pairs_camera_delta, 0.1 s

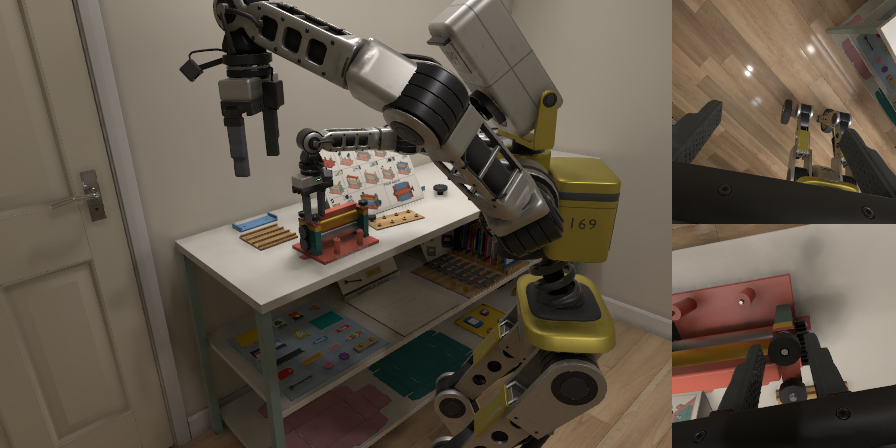R -59 -28 1352, 5 92 38, -73 30 -62, 38. L -119 -102 739, 5 92 38, 25 -38 89, 110. Base. Camera 622, -5 -92 -38

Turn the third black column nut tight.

R: position x=+0 y=+0 z=+0 rotation rx=-1.3 ry=-27.1 rz=-11.6 | L: position x=+0 y=+0 z=+0
